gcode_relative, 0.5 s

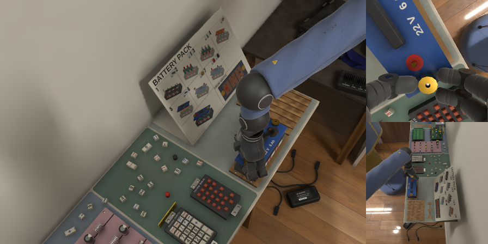R 575 -211 86, 0 0 -100, -93 36 0, 25, tips 0 -24 158, 15 23 160, -15 23 160. Base. Camera 263 183 1092, 47 -28 -83, -62 -78 -9

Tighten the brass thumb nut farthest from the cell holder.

G91 G1 X-1.2 Y2.1 Z0.1 A-0.1 B0.3 C43.7 S24.3
